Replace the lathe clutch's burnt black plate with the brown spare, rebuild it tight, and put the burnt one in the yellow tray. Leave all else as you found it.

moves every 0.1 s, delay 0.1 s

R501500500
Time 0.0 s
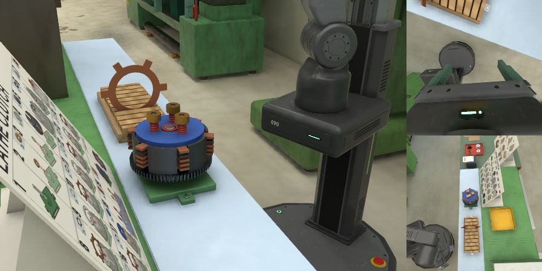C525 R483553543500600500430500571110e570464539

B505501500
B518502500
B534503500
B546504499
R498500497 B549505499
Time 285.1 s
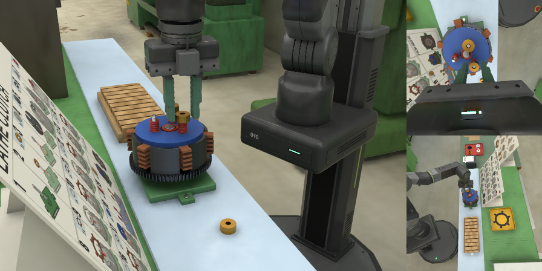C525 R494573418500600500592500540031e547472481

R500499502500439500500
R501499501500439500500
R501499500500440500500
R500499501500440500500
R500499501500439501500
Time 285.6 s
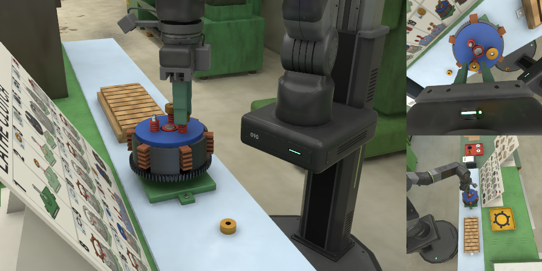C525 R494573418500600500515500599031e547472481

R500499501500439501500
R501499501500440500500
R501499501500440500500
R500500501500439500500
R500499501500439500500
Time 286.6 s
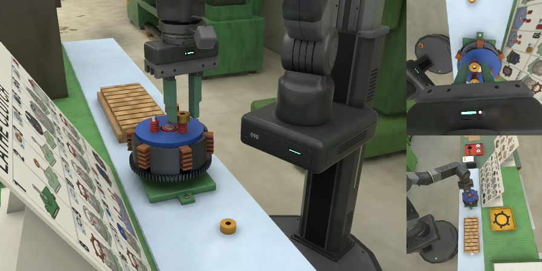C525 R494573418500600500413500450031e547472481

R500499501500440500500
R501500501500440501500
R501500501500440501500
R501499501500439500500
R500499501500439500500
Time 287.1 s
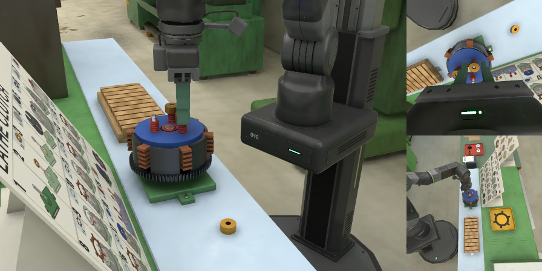C525 R494574418500600500507500400031e547472481

R500499501500444500486
R501499501500465500500
R501499501500487500500
hold
R501499501500504500500
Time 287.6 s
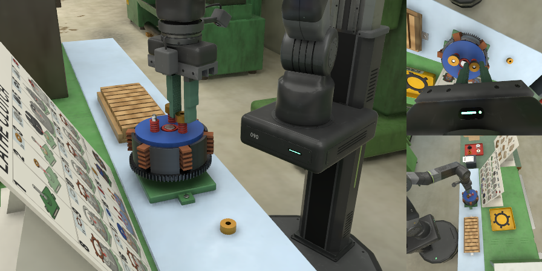C525 R494573418500600500574500433024e547472481

R501499501500525500492
R501499501500547500500
R501499501500558500500
R501499501500560500500
R501499501500561500500
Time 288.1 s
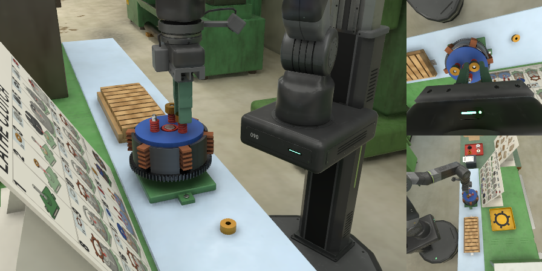C525 R494573418500600500515500401024e547472481

R501499501500561500500
R501499501500561500500
R501499501500560500500
R501499501500560500500
R501499501500561500500
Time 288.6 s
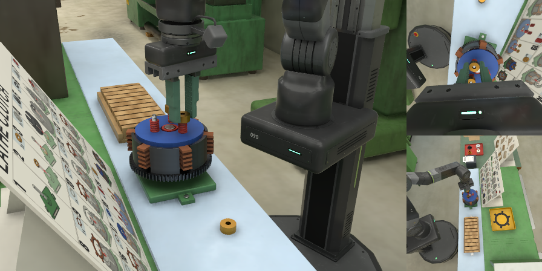C525 R494573418500600500418500443024e547472481

R501499501500561500500
R501499501500560500500
R501499501500560500500
R501499501500561500500
R501499501500561500500
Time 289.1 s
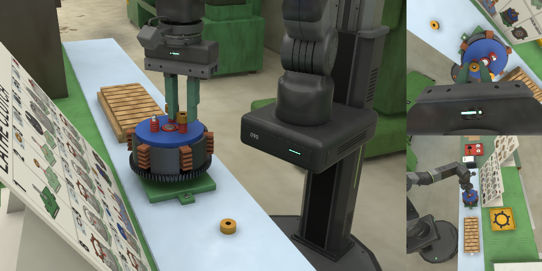C525 R494574418500600500413500550024e547472481

R501499501500560500500
R501499501500560500500
R501499501500561500500
R501499501500561500500
R501499501500561500500
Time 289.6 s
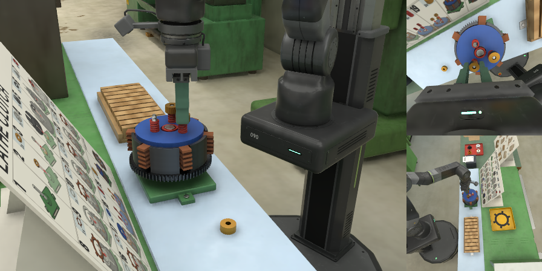C525 R494574418500600500507500600024e547472481

R501499501500560500500
R501499501500560500500
R501499501500561500500
R501499501500561500500
R501499501500560500500
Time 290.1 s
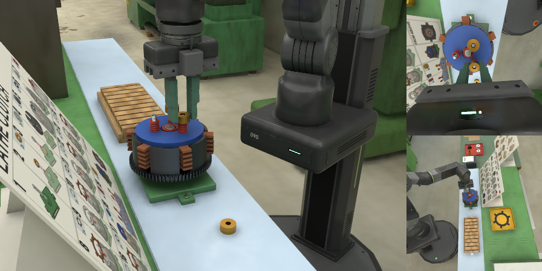C525 R494574418500600500593500537024e547472481

R501499501500555500510
R501499501500535500507
R501499501500514500500
hold
hold
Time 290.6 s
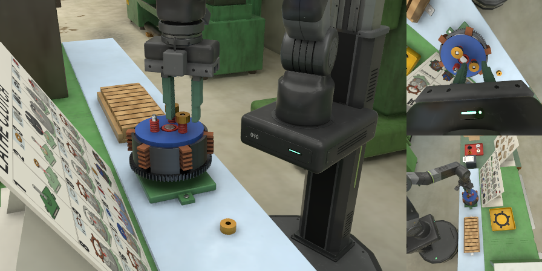C525 R494574419500600500596500473031e547472481

hold
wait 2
R500500501500475500500
R500500501500450500500
R500499501500441500500
R501499501500440500500
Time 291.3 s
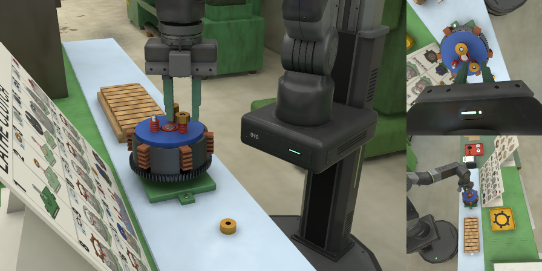C525 R494574418500600500600500508031e547472481

R501499501500439500500
R501499501500439500500
R500499501500440500500
R500499501500440500500
R500499501500440500500
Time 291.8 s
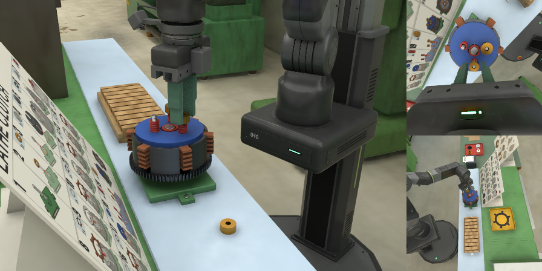C525 R494574418500600500536500593031e547472481

R501499501500439500500
R501500501500439500500
R501500501500440500500
R500499501500440500500
R500499501500439500500
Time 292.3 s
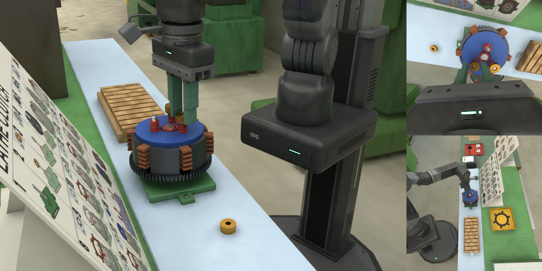C525 R494574418500600500432500573031e547472481

R500499501500439500500
R501499501500440500500
R501499501500440501500
R501499501500439501500
R501499501500439500500
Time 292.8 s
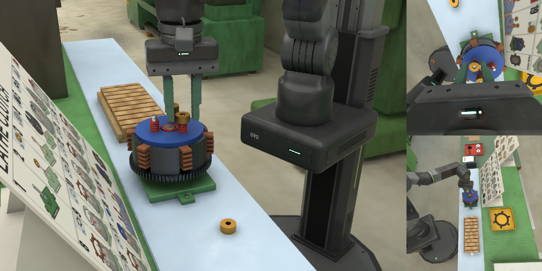C525 R494574418500600500402500482031e547472481

R500500501500440500500
R500500501500440500500
R500499501500440500500
R501499501500440501500
R501499501500439501500
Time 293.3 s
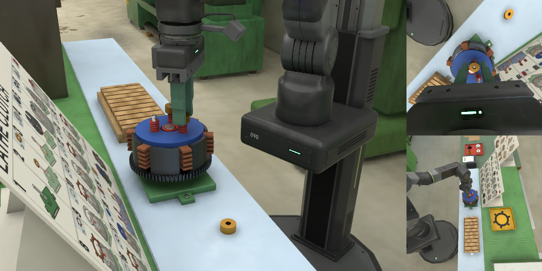C525 R494574418500600500485500401031e547472481

R501499501500440500500
R500499501500445500479
R500500501500465500500
R500499501500486500500
hold
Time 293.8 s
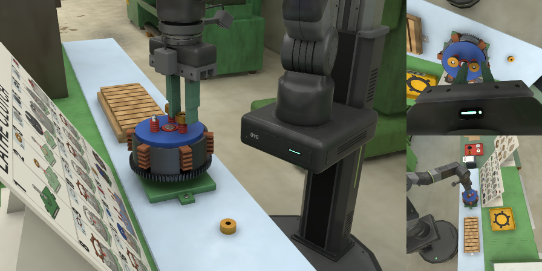C525 R494574418500600500573500431031e547472481

hold
hold
hold
hold
hold
hold
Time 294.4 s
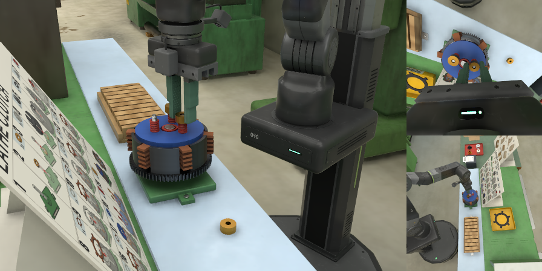C525 R494574418500600500574500433024e547472481

hold
R501500501500524500500
R501500501499549500500
R501500501499560500500
R501500501500561500500
R501500501500561500500
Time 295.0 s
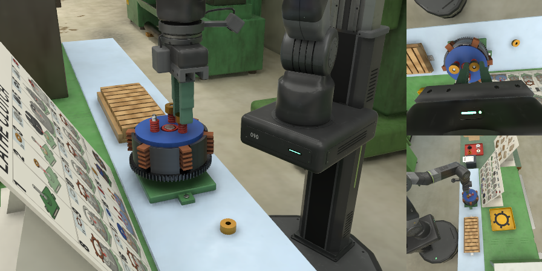C525 R494574418500600500537500407024e547472481

R501500501499558500500
R501500501499544500500
R501500501500529500500
R501500501500521500500
R501499501499520500500
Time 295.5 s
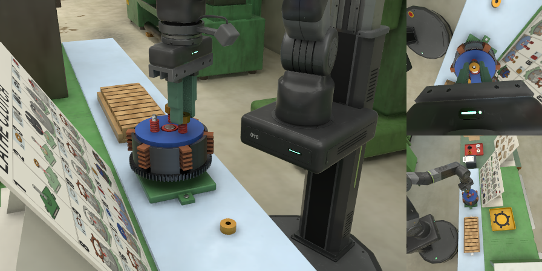C525 R494574418499600500441500419024e547472481

R501499501499520500500
R501500501500520500500
R501500501500520500500
R501499501499520500500
R501499501499519500500
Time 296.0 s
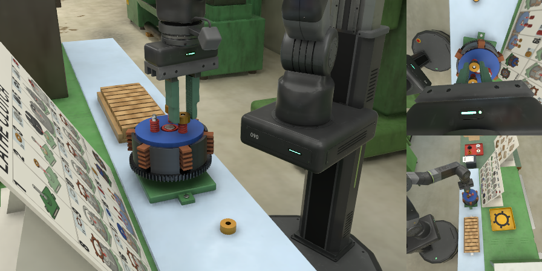C525 R494574418500600500416500446024e547472481

R501500501500519500500
R501500501500520500500
R501499501500523500500
R501499501500536500500
R501499501500551500500
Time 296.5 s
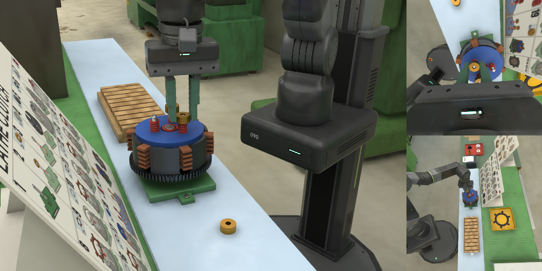C525 R494574418500600500403500477024e547472481

R501499501499559500500
R501499501499561500500
R501500501500561500500
R501500501500560500500
R501499501500560500500
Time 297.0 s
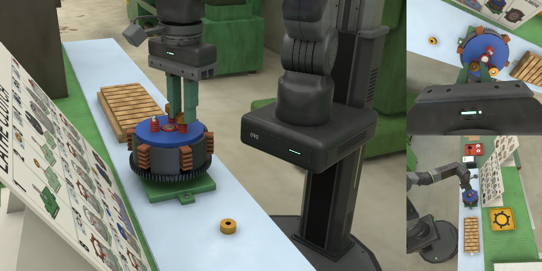C525 R494574418500600500435500576024e547472481

R501499501500558500500
R501499501500544500500
R501499501500529500500
R501499501500522500500
R501499501500521500500
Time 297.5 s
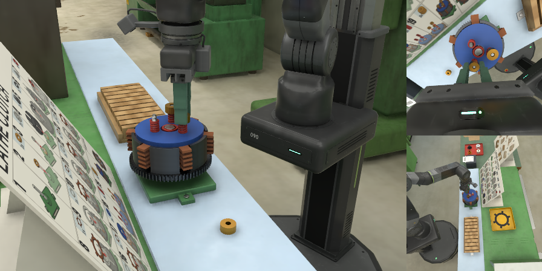C525 R494574418500600500516500599024e547472481

R500499501500521500500
R500499501500523500500
R500500501499537500500
R500500501499549500500
R500500502500543500500
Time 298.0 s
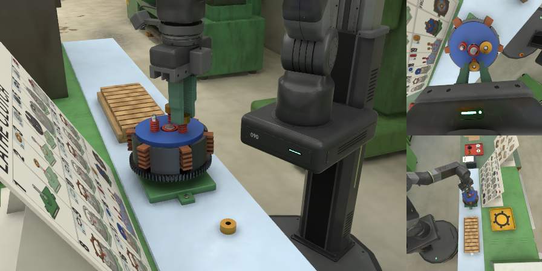C525 R494574418500600500552500585023e547472481

R501499501500482500500
hold
hold
hold
hold
